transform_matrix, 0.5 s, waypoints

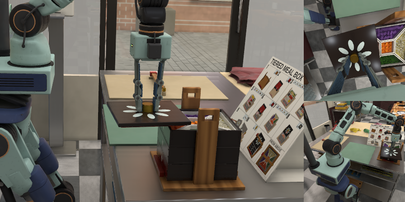R 368 -421 201, 0 1 -100, 99 12 0, 31. Base. Camera 194 -1682 578, 14 95 -28, 99 -13 5
matrix: -0.115 0.993 -0.002 0.368 0.993 0.115 0.007 -0.421 0.007 -0.001 -1.000 0.201; gripper: 0.031
base: 0.000 0.000 0.000

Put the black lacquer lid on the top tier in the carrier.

matrix: -0.021 1.000 0.006 0.450 1.000 0.021 -0.003 -0.416 -0.003 0.006 -1.000 0.200; gripper: 0.017
